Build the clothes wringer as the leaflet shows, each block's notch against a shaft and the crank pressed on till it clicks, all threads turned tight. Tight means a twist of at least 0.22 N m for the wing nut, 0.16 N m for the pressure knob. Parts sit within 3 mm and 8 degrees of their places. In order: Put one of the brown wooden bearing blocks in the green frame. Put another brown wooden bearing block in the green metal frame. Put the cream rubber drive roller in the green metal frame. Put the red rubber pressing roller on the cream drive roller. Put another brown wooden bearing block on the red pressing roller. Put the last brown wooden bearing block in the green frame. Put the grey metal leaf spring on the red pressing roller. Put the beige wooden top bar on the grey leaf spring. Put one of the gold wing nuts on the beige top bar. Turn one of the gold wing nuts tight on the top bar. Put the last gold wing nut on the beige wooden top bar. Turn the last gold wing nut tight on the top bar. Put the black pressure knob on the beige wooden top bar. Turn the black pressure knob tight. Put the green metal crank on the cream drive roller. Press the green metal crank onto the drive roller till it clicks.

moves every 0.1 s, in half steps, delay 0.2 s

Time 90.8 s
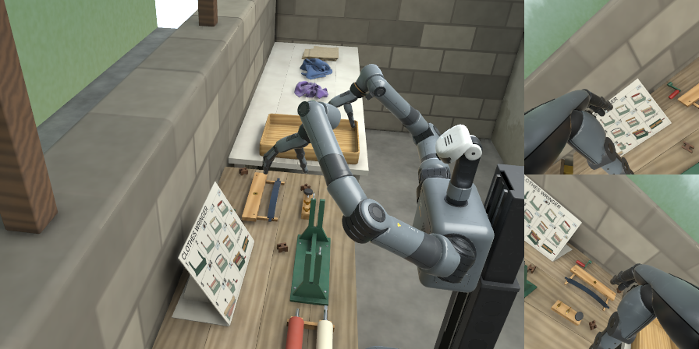C533 R580709667500600500401500516096t517487622i529606624m506607625r482607621e670722668 L526699570499600500599500484096t517513622i529394623m506393625r482393621e570687486

hold
R500496500 L500498500
R500490500e500490500 L500490500e500490500
R500480498e500480500 L500480500e500478500
R500470498e500470500 L500470498e500468498
R502460498e500462500 L500460498e500462500
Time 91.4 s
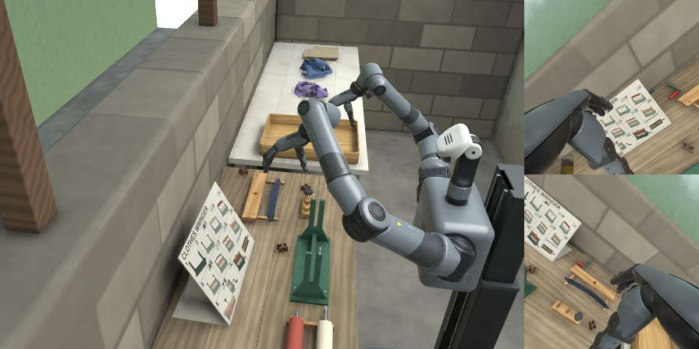C533 R580707668500600499401500516096t517487622i529606624m506607625r482607621e669721668 L526698570500600500599500484096t517513622i529394623m506393625r482393621e570687486

R500452500e498454500 L500452500e500456502
R500446500e498448500 L502446500e501452504
R500448500e498450500 L502448500e502454502
R500454500e500456500 L500454500e502456500
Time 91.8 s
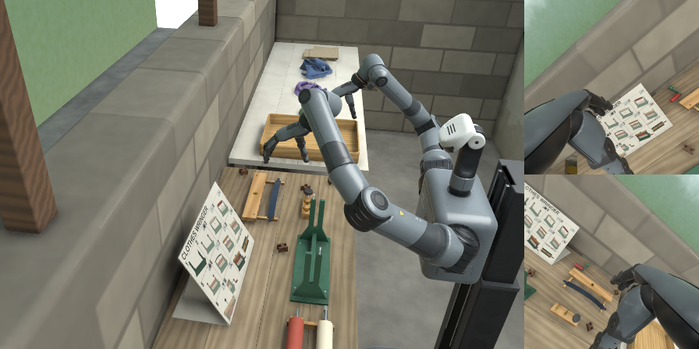C533 R580698667500600499401500516096t517487622i529606624m506607625r482607621e669713668 L526689570500600500599500484096t517513622i529394623m506393625r482393621e570678486

R500458500e500460500 L500458500e500458500
R500458500e500460500 L500458500e500458500
R500460500e502460500 L500462500e500460498
R500464500e502462500 L500462500e500462498
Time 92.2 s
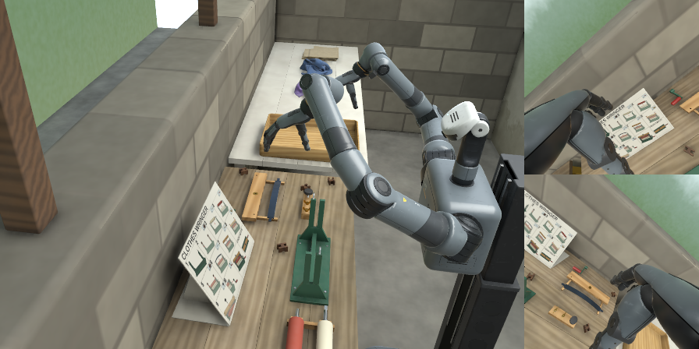C533 R580688667500600500401500516096t517487622i529606624m506607625r482607621e669703668 L526678570500600500599500484096t517513622i529394623m506393625r482393621e570669486

R500460500e500462500 L500460498e500460500
R500460500e500460500 L500460498e500460500
R500462498e500462500 L500462500e500462500
R500464498e500464500 L500464500e498464500
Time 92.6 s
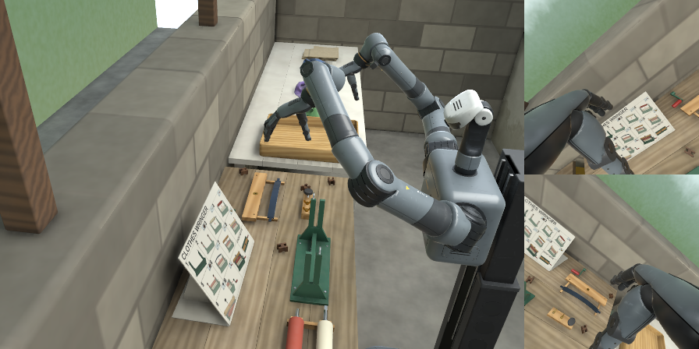C533 R580679668500600499401500516096t517487622i529606624m506607625r482607621e669694668 L526670570500600500599500484096t517513622i529394623m506393625r482393621e570660486

R500460500e500462500 L500460500e500460500
R500458500e500458500 L500458500e500458500
R502458500e500458500 L500458500e500458500
R502458500e500458500 L502458500e500458500
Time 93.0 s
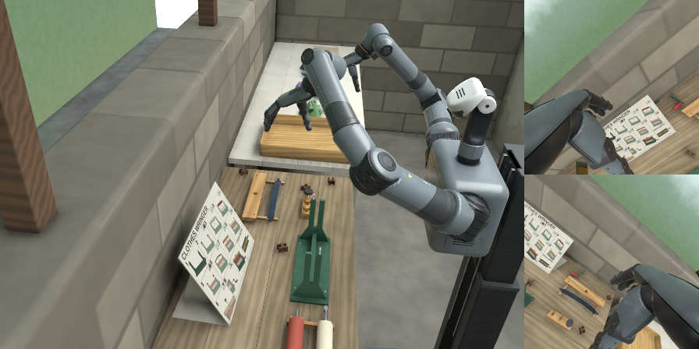C533 R580671667500600499401500516096t517487622i529606624m506607625r482607621e669686668 L526661570500600500599500484096t517513622i529394623m506393625r482393621e570651486

R500458500e500458500 L502458498e500458500
R500458500e500458500 L500458498e500460500
R500460500e500460500 L498460500e500460500
R500460498e500460500 L500460500e500460500
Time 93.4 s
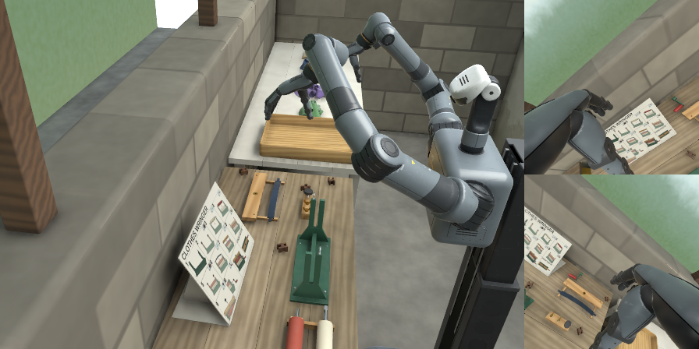C533 R580662668500600499401500516096t517487622i529606624m506607625r482607621e669676668 L526652570500600500599500484096t517513622i529394623m506393625r482393621e570642486

R500462498e500462500 L500462500e498462498
R500470500e504468501 L500470500e497464495
R500480500e504478501 L500482500e497474495
L500492500
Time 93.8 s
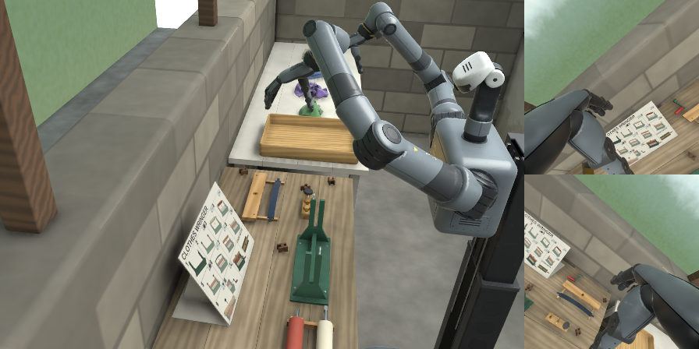C533 R580653667500600500401500516096t517487622i529606624m506607625r482607621e669668668 L526644570499600500599500484096t517513622i529394623m506393625r482393621e570634486

hold
hold
hold
hold
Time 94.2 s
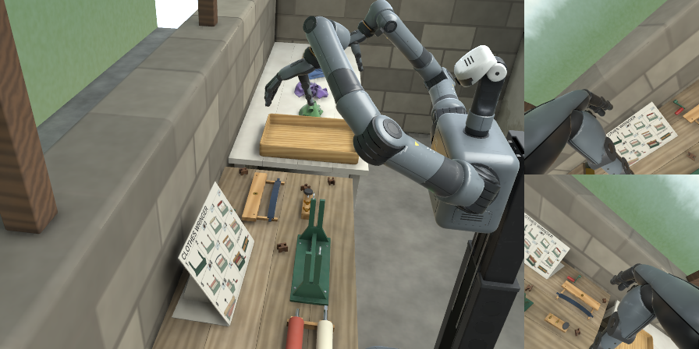C533 R580652667500600500401500516096t517487622i529606624m506607625r482607621e670665668 L526642570499600500599500484096t517513622i529394623m506393625r482393621e569630486

hold
L502500498
L502504500503500496500
L504508503505502493500
L507512505510502490500
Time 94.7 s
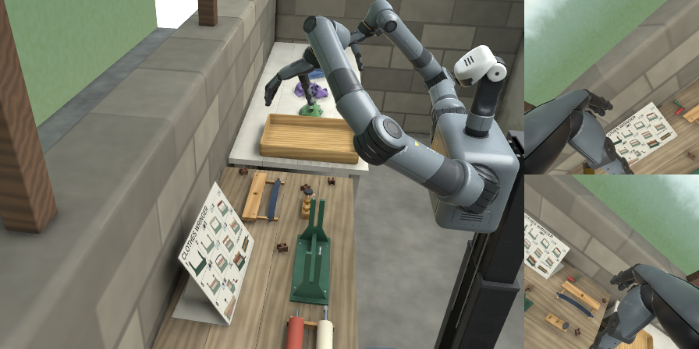C533 R580652667500600499401500516096t517487622i529606624m506607625r482607621e669665668 L526642570499600500599500484096t517513622i529394623m506393625r482393621e570630486

L511516506513502486500
L515520505516502483500
L519520508521502478500
L523520509525502474500
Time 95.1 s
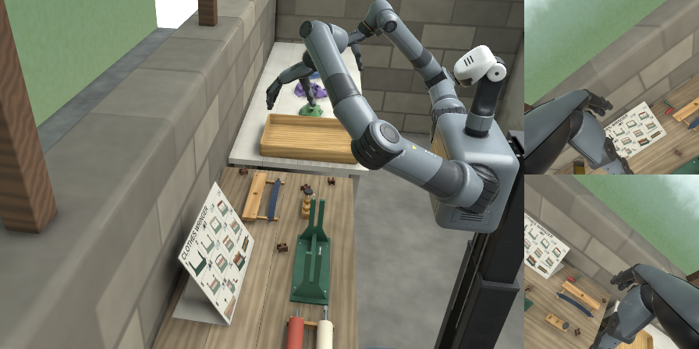C533 R580652667500600499401500516096t517487622i529606624m506607625r482607621e669665668 L528645571507600506598494483096t517513622i529394623m506393625r482393621e568633484

L525520507527502469500e491532474
L527518505529500465500
L530514504532498461500
L533506500535498456500
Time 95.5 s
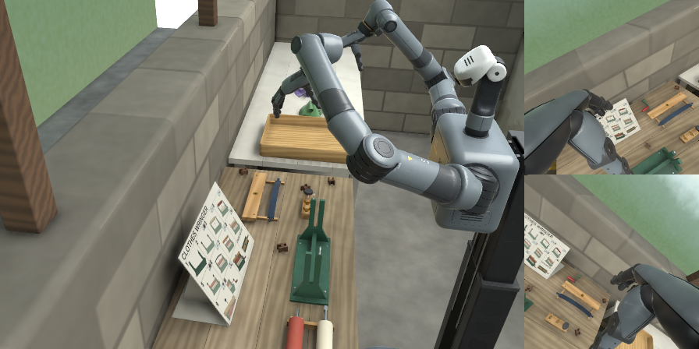C533 R580652667500600499401500516096t517487622i529606624m506607625r482607621e669665668 L533650574526594523595479479096t517513622i529394623m506393625r482393621e566640480

L532498494538496452500
L531490488541494449500e499558455
L529482479542494443500
L522472470543492439500
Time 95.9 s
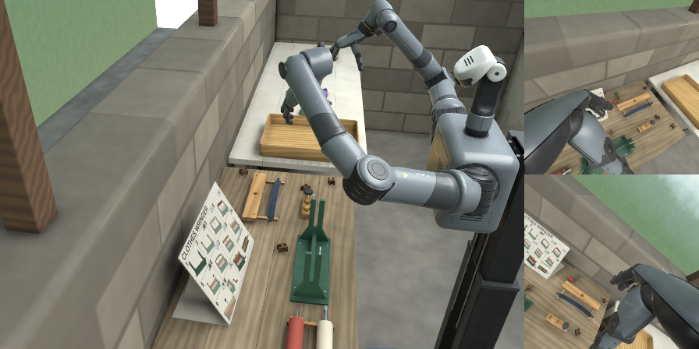C533 R580652667500600499401500516096t517487622i529606624m506607625r482607621e669665668 L541650575552573545586456472096t517513622i529394623m506393625r482393621e564651473

L516464462541490435500
L508458451542490431500e516566452
L498454438543488429500e525566446
L486450424541488425500e531564445
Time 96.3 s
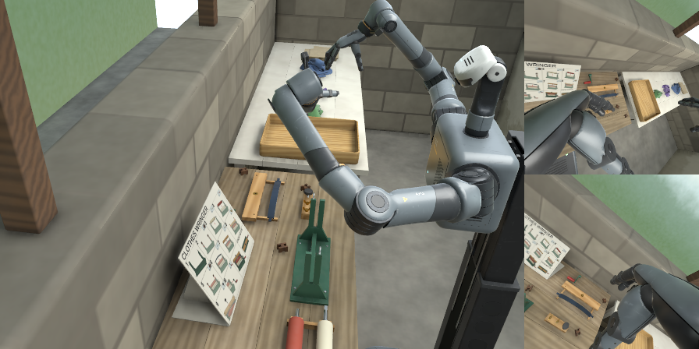C533 R580652667500600499401500516096t517487622i529606624m506607625r482607621e669665668 L547643570571527565563433460096t517513622i529394623m506393625r482393621e565665463

L479450412542490421500e537564446
L469454400541490418500e545564446
L459460388539492416500e554562445
L450466380539494414500e559556446
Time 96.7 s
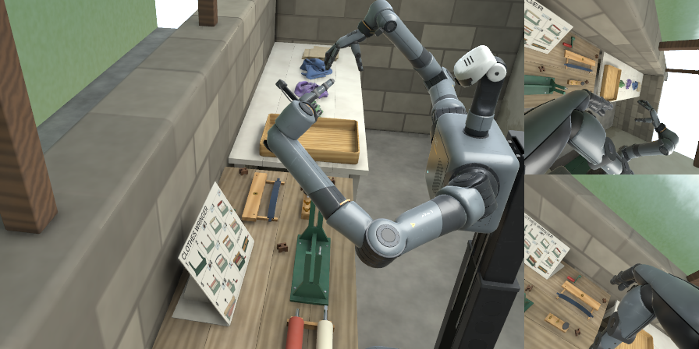C533 R580652667500600499401500516096t517487622i529606624m506607625r482607621e669665668 L545630555563467571526423441096t517513622i529394623m506393625r482393621e572679451

L446476373539496414500e563548447
L442488368539498414500e569544448
L443502366540500412500e575536450
L443516366540504412500e579528452
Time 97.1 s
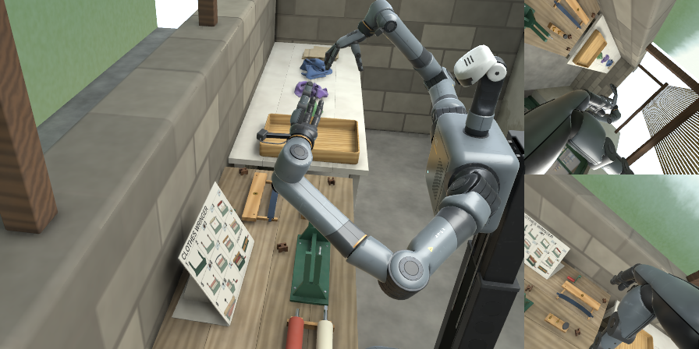C533 R580652667500600499401500516096t517487622i529606624m506607625r482607621e669665668 L533621529521421557484439422096t517513622i529394623m506393625r482393621e584690439

L446528371539506414500e580520457
L451542378539508414500e581512459
L455552387541510414500e581502463
L461562399543512415500e580494467
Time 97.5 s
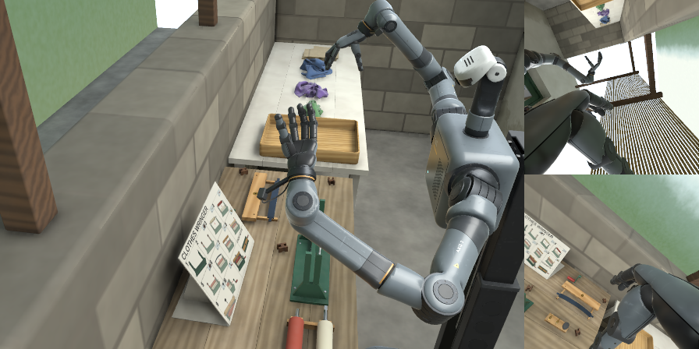C533 R580652667500600499401500516096t517487622i529606624m506607625r482607621e669665668 L519623500465413534456483412096t517513622i529394623m506393625r482393621e601696428

L467570408543514417500e577486470
L475572418542514421500e572480474
L484568427544512423500e572476477
L491560433543512427500e569472481
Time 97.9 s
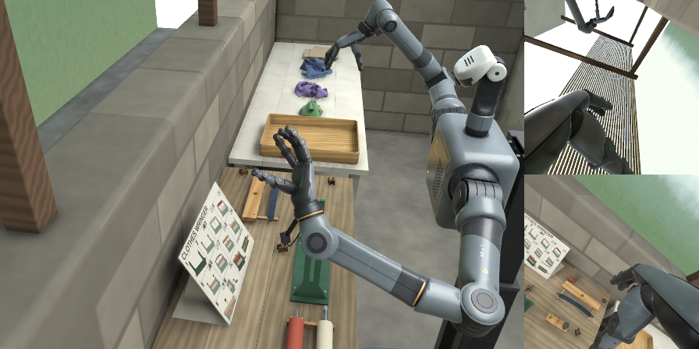C533 R580652667500600499401500516096t517487622i529606624m506607625r482607621e669665668 L508637477419444518454539420096t517513622i529394623m506393625r482393621e618694421

L499548441540510430500e560468485
L506536448539508434500e560464487
L513530456537506436500e557464491
L516530462531504435500e552468494
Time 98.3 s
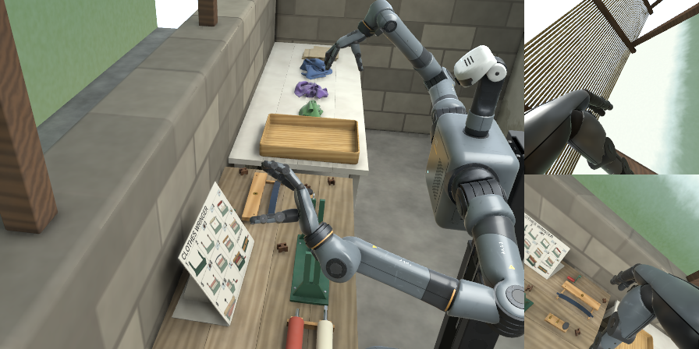C533 R580652667500600499401500516096t517487622i529606624m506607625r482607621e669665668 L505652462402490517482579442096t517513622i529394623m506393625r482393621e632687416

L518534469523502435500e541476498
L520540471514498442500e531486498
L520544471506496448500e526496501
L524548472501496453500e520504502
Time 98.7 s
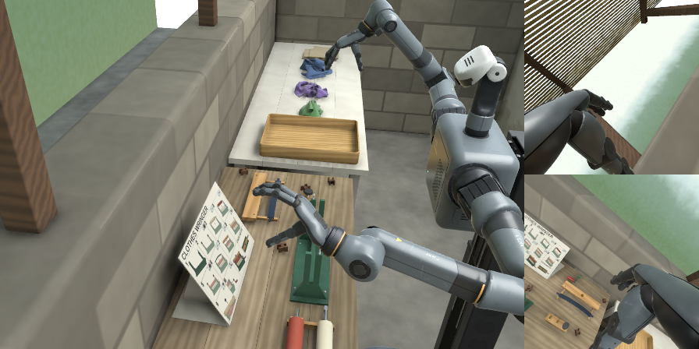C533 R580652667500600499401500516096t517487622i529606624m506607625r482607621e669665668 L508660455408533523522590462096t517513622i529394623m506393625r482393621e643680415

L528546471496496456500e514508503
L530544471494496458500e512508502
L532542474495496462500e512508502
L534540474495498464500e510508502
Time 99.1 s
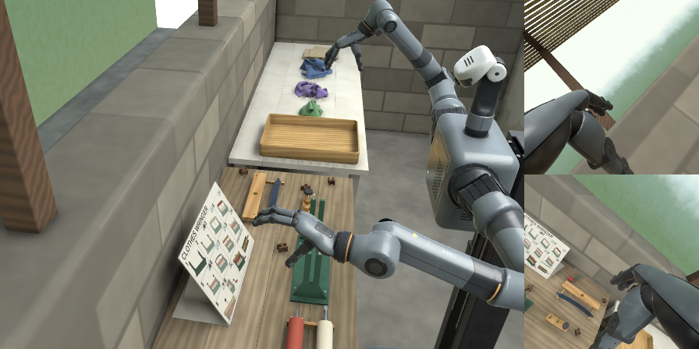C533 R580652667500600499401500516096t517487622i529606624m506607625r482607621e669665668 L514672449425563521554576464096t517513622i529394623m506393625r482393621e648680415

L535536476494498468500e512508502
L537532477496498471500e512506502
L537530479495498473500e506510503
L534526480495498475500e502508502
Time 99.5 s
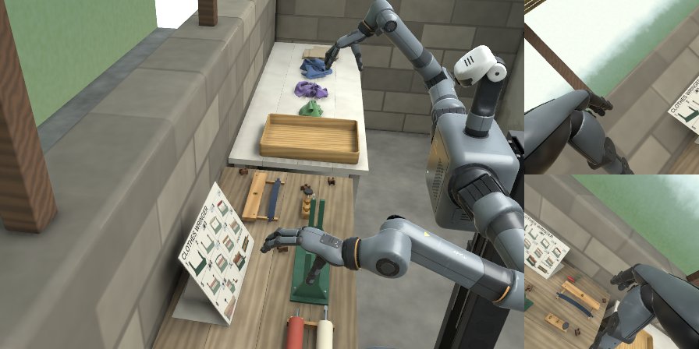C533 R580652667500600500401500516096t517487622i529606624m506607625r482607621e669665668 L521681443444581517572558463096t517513622i529394623m506393625r482393621e650682416

L532522484496500477500e506504501
L529518485498500479500e504504501
L527514487497500483500e506504501
L524512491499500485500e506502501
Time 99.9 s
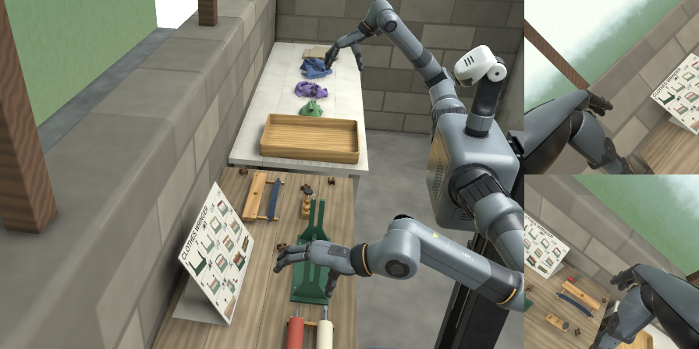C533 R580652667500600500401500516096t517487622i529606624m506607625r482607621e669665668 L529687438460591514582542462096t517513622i529394623m506393625r482393621e652684416

L520510494498500487500e504502501
L515508495498500491500e498504502
L509504496499500494500
L505502497
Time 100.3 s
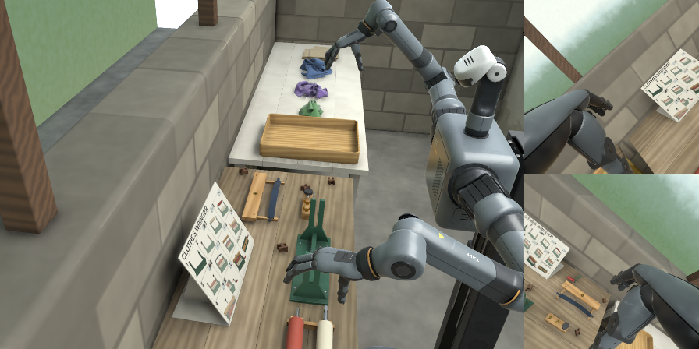C533 R580652667500600500401500516096t517487622i529606624m506607625r482607621e669665668 L535690436470595512587532462096t517513622i529394623m506393625r482393621e653685417

hold
hold
Rt500502501i500498501m500505500
Rt500516502m500510499
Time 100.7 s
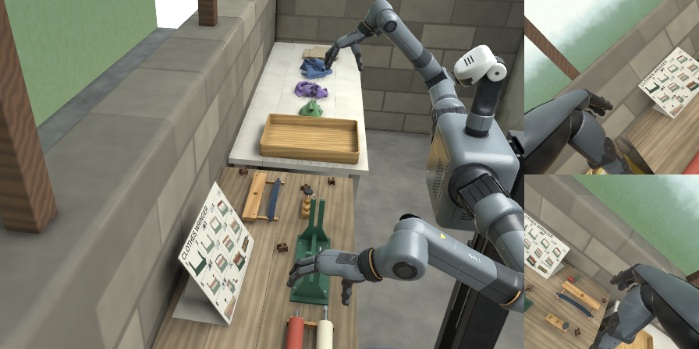C533 R580652667500600500401500516096t517487622i529606624m506607625r482607621e669665668 L536691435473595512587530462096t517513622i529394623m506393625r482393621e653686417

Rt499522502i499489503m500509498
Rt499522501
Rt500516499i499491502
Ri499494501
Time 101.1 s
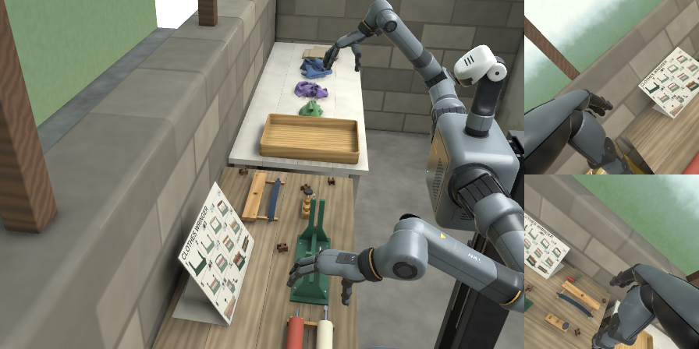C533 R580652667500600500401500516087t516504624i528599626m506616623r482607621e669665668 L536691435473595512587530462096t517513622i529394623m506393625r482393621e653685417

Ri499495500
Ri500495500
Ri500495500
Ri499494499
Ri499494499
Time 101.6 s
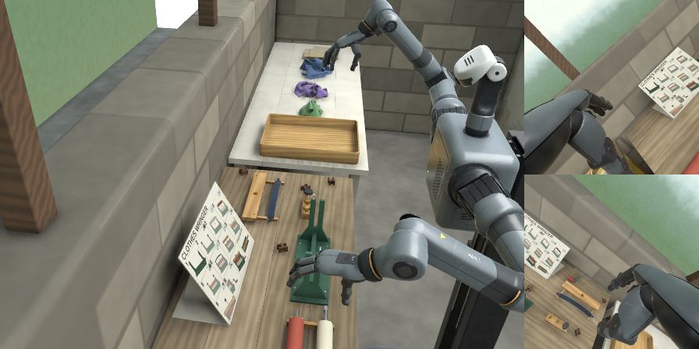C533 R580652667500600500401500516070t517517623i527590627m506617623r482607621e669665668 L536691435473595512587530462096t517513622i529394623m506393625r482393621e653685417

Ri500495499
R502504502i499494499
R502526509506500501500i500495499
R505554515510500500500i500496499
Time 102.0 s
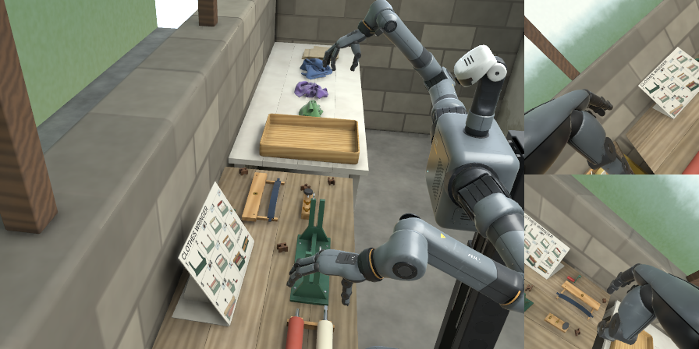C533 R580652667500600500401500516066t517517623i527582626m506617623r482607621e669665668 L536691435473595512587530462096t517513622i529394623m506393625r482393621e653685417

R508582524515498499500
R508602530518498500500
R510608533520498502500e551570481
R510608533520498502500
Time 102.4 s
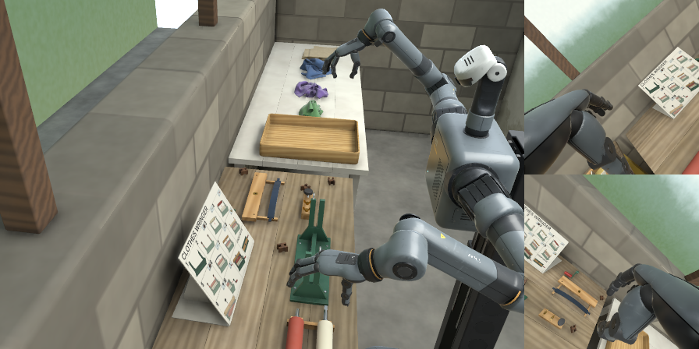C533 R581662671500600506401499515064t517517623i526577625m506617623r482607621e673673668 L536691435473595512587530462096t517513622i529394623m506393625r482393621e653685417

R512608531520500500500
R510608531522498500500
R510610531522498502500
R510610531520498502500e550536463
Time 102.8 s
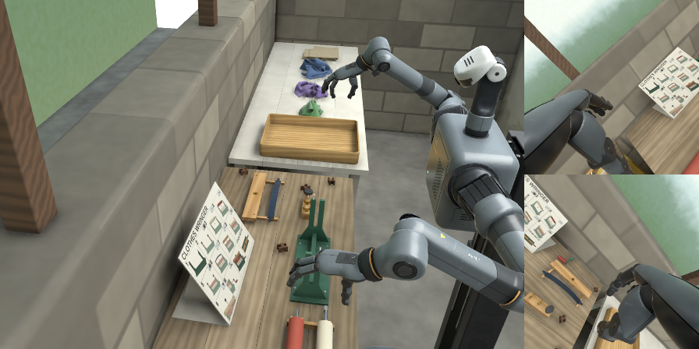C533 R583686678499598521401496514064t517517623i526577625m506617623r482607621e683687663 L536691435473595512587530462096t517513622i529394623m506393625r482393621e653686417

R510610531520498500500e546526464
R510610533520498500500
R510610533520498502500
R510610533520498502500
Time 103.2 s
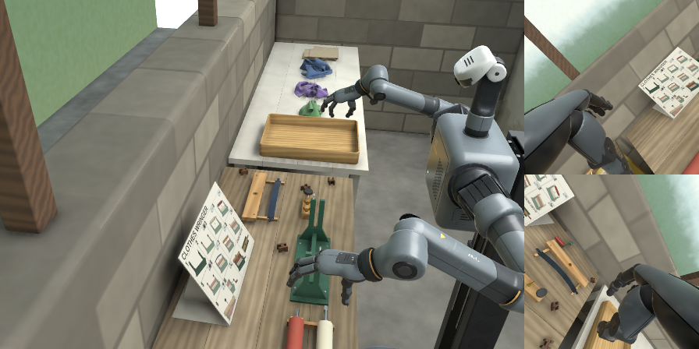C533 R585709686497593536401493512064t517517623i526577625m506617623r482607621e694695655 L536691435473595512587530462096t517513622i529394623m506393625r482393621e653686417

R510610533520498502500
R512610531520498502500
R512610531520498502500
R510610531522498502500
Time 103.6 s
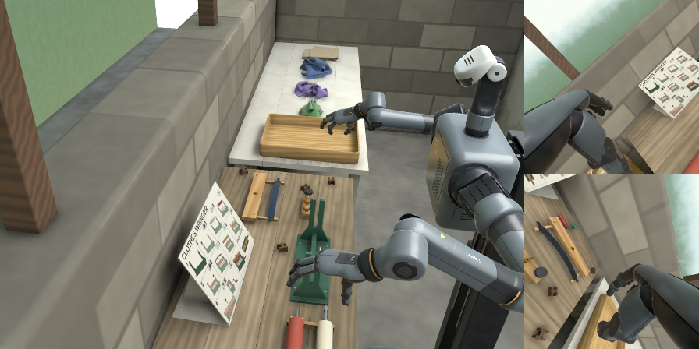C533 R587733693496587549401490510064t517517623i526577625m506617623r482607621e699703648 L536691435473595512587530462096t517513622i529394623m506393625r482393621e653686417

R508610532522498502500
R510610533520498502500
R510610533520498502500
R510610533520500502500
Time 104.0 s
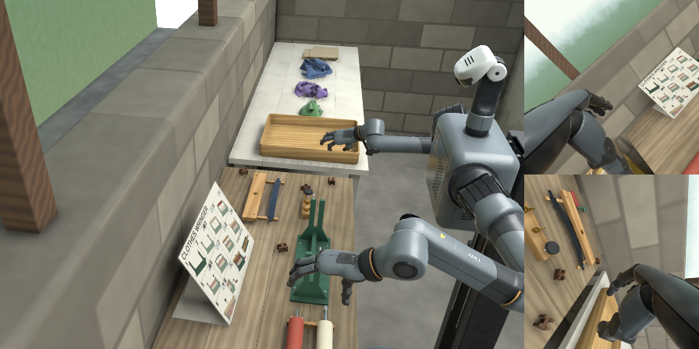C533 R589756701494578562401487507064t517517623i526577625m506617623r482607621e698716638 L536691435473595512587530462096t517513622i529394623m506393625r482393621e653686417

R510610533520498502500
R508604530520498502500
R508588524516500501500
R505564515512500502500
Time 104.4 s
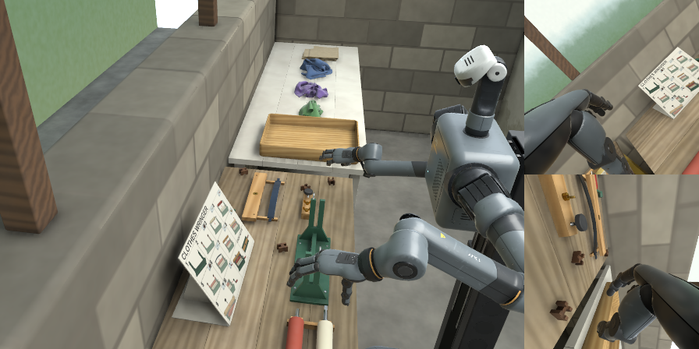C533 R591779708492568573401485504064t517517623i526577625m506617623r482607621e689731624 L536691435473595512587530462096t517513622i529394623m506393625r482393621e653686417

R504534509
hold
hold
hold
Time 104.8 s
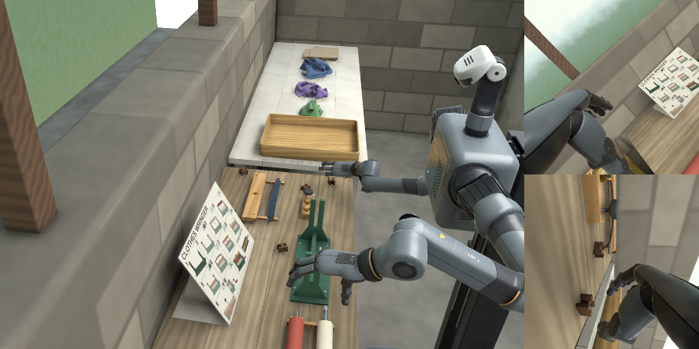C533 R591794712491561579401483502064t517517623i526577625m506617623r482607621e676740613 L536691435473595512587530462096t517513622i529394623m506393625r482393621e653686417

hold
hold
R493508505498500500500
R488518508496500501500
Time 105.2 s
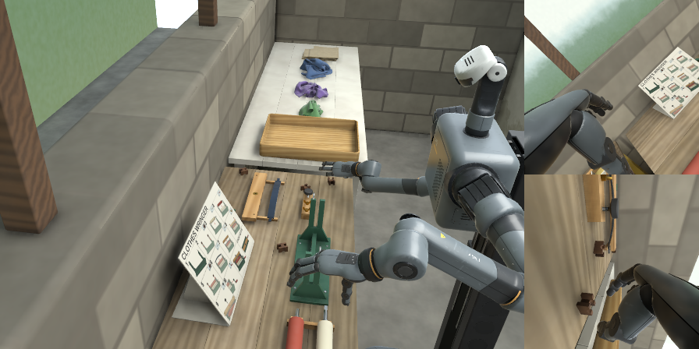C533 R592794712491561579401483502064t517517623i526577625m506617623r482607621e676740613 L536691435473595512587530462096t517513622i529394623m506393625r482393621e653686417

R488526508
R493532505498502502500
R496532501
R500526500
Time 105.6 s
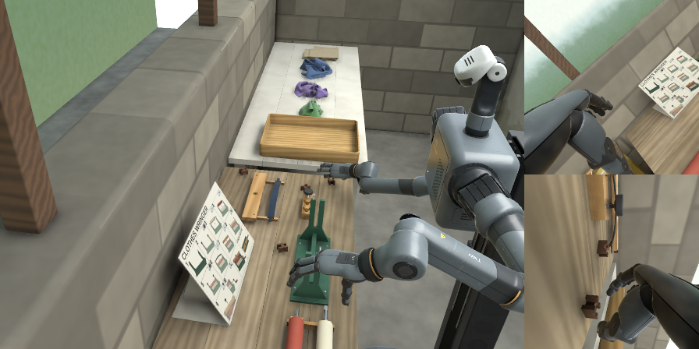C533 R590798714491562578402483503064t517517623i526577625m506617623r482607621e672740615 L536691435473595512587530462096t517513622i529394623m506393625r482393621e653686417

R500518498
R500512500
R500506500
hold
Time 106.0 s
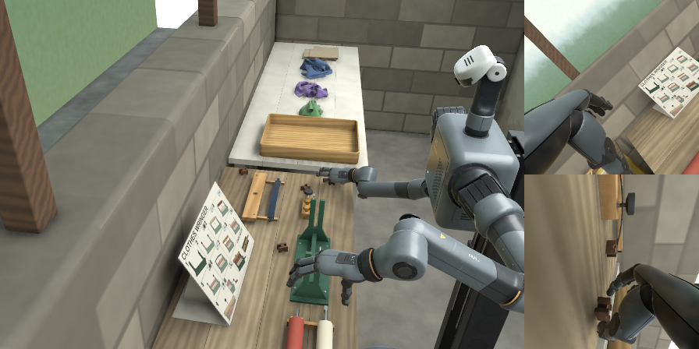C533 R589803714491563577402482503064t517517623i526577625m506617623r482607621e667742613 L536691435473595512587530462096t517513622i529394623m506393625r482393621e653686417

hold
hold
Rt500514500i499492501
Rt500515500
Rt500513500i499491500
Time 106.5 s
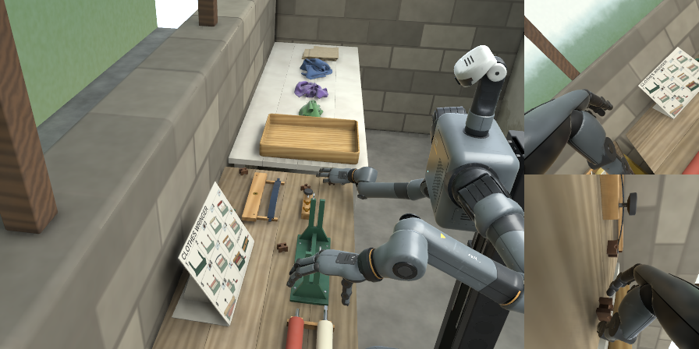C533 R589804714491563577402482503063t517517623i526577625m506617623r482607621e666742613 L536691435473595512587530462096t517513622i529394623m506393625r482393621e653686417

Ri499490499
Rt500504500i499489498
Rt501506499i499489498
Ri499488498
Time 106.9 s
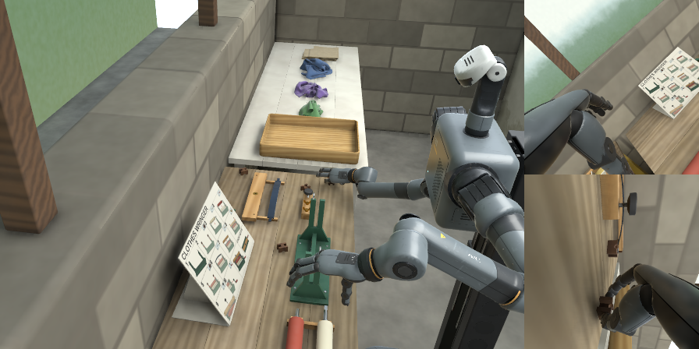C533 R589804714491563577402482503047t516529624i525568625m506617623r482607621e666742613 L536691435473595512587530462096t517513622i529394623m506393625r482393621e653686417

Ri499488498
hold
Rt503508498
hold
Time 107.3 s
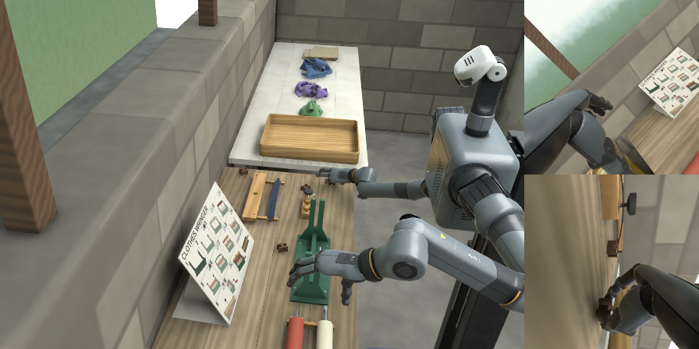C533 R589804714491563577402482503047t516527624i525564626m506617623r482607621e666742613 L536691435473595512587530462096t517513622i529394623m506393625r482393621e653686417

hold
R500496500
R500490500
R500480502
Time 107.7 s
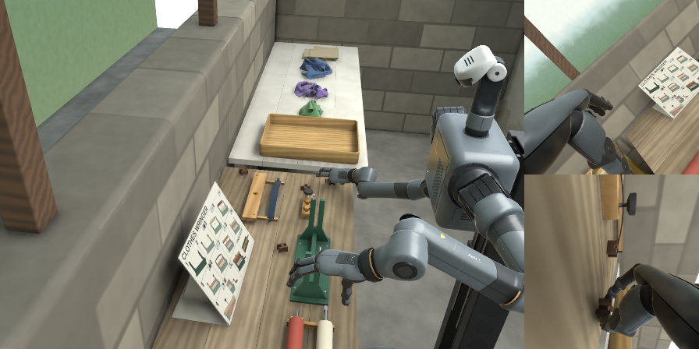C533 R589803714491563577402482503047t516526624i525564626m506617623r482607621e666742613 L536691435473595512587530462096t517513622i529394623m506393625r482393621e653686417

R500472502
R500462502
R502458500
R502462500
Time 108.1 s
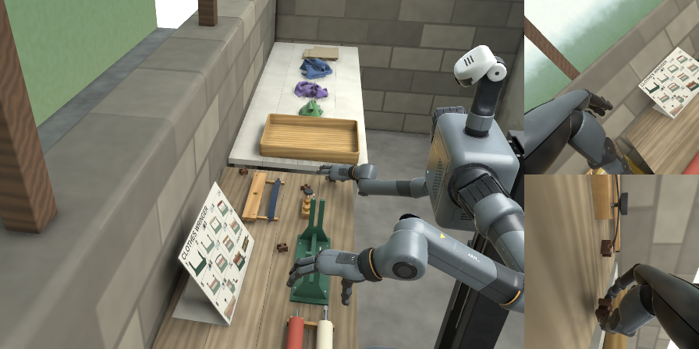C533 R590799714492563577402482504047t516526624i525564626m506617623r482607621e669741614 L536691435473595512587530462096t517513622i529394623m506393625r482393621e653686417

R500472500
R500482502
hold
hold
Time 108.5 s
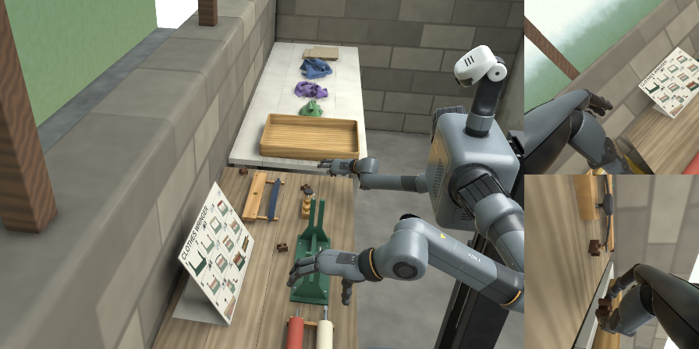C533 R590791714491563577402482503047t516526624i525564626m506617623r482607621e676739617 L536691435473595512587530462096t517513622i529394623m506393625r482393621e653686417

R500500500
R498496498
R493474493500498500500
R484448487
R476422479500496500500
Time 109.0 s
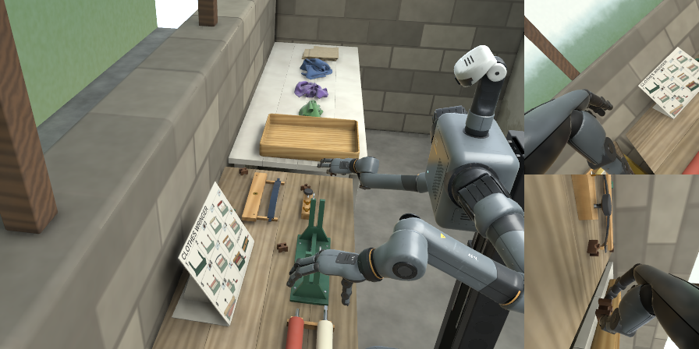C533 R589791714491563577402482503047t516526624i525564626m506617623r482607621e677739617 L536691435473595512587530462096t517513622i529394623m506393625r482393621e653686417

R471404472500494500500
R468400467500494500500
R465402462500492500500
R464406456500490500500
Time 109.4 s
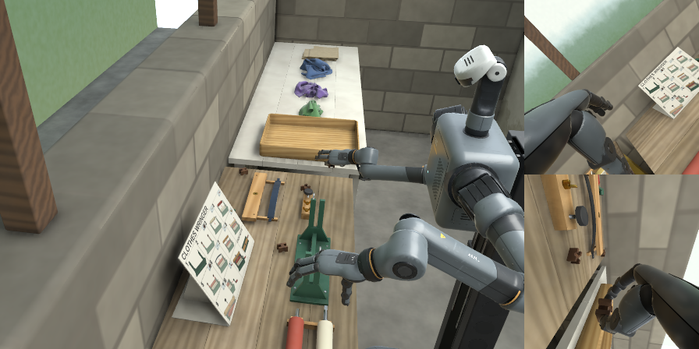C533 R585775709489563577402482500047t516526624i525564626m506617623r482607621e685733624 L536691435473595512587530462096t517513622i529394623m506393625r482393621e653686417

R461410450500488500500
R460416443500484500500
R459422437502482500500
R457432428502478502500
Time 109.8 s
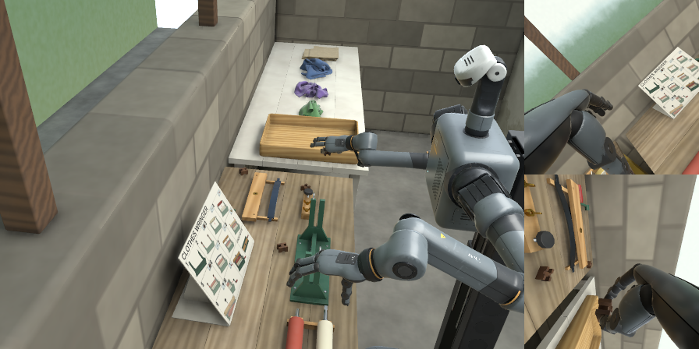C533 R577755700483563576402482493047t516526624i525564626m506617623r482607621e691725633 L536691435473595512587530462096t517513622i529394623m506393625r482393621e653686417

R455442420500474502500e500464541
R454454413500472500500
R455464410500470500500
R455474406500468500500
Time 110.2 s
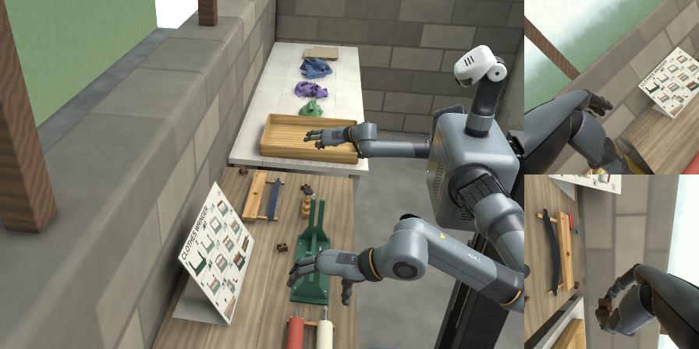C533 R567739684471562573404482477047t516526624i525564626m506617623r482607621e692717642 L536691435473595512587530462096t517513622i529394623m506393625r482393621e653686417

R458482404500466500500
R460490402500464502500
R462494401500466502500
R465496399500468500500
